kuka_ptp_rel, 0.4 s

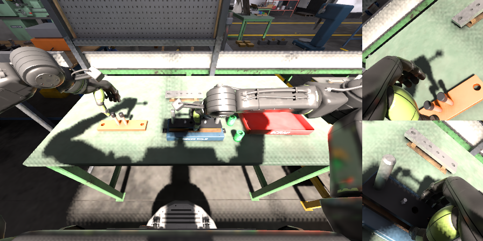R joints 97 36 -93 126 59 -82 91, 430 -55 59, -1 8 -100, 100 7 -1, 41, tips 16 21 124, 21 77 125, 4 77 126, -12 76 122, -28 73 109. L joints 97 71 -80 120 76 -76 50, 459 269 128, 0 -7 -100, -100 5 0, 66, tips 15 -6 124, 21 -87 126, 4 -87 125, -12 -88 122, -28 -89 109. Torso joints 323. Base. Head 0 48. Camera 101 1 440, 67 0 -74, 0 -100 0

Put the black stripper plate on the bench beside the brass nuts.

R: PTP_REL {A1 1.90, A2 0.29, A3 -0.14, A4 -0.33, A5 1.98, A6 1.10, A7 -1.50}
R: GRIP(26.8)
R: SET_little({little_x 1.1, little_y -1.3, little_z 0.0})
L: PTP_REL {A1 0.10, A2 0.03, A3 0.07, A4 0.04, A5 0.10, A6 -0.11, A7 -0.01}
